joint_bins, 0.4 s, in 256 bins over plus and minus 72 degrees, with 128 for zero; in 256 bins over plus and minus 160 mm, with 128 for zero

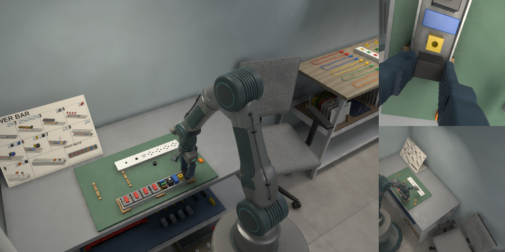R joints -1 19 130 -1 25 98, 454 4 859, 10 -1 -99, 99 -10 10, 33. Torso joints 112. Base. Camera -285 532 1862, 62 -46 -64, -59 -81 1

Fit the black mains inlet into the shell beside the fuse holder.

128 130 129 128 125 128 65 128 128 128 128
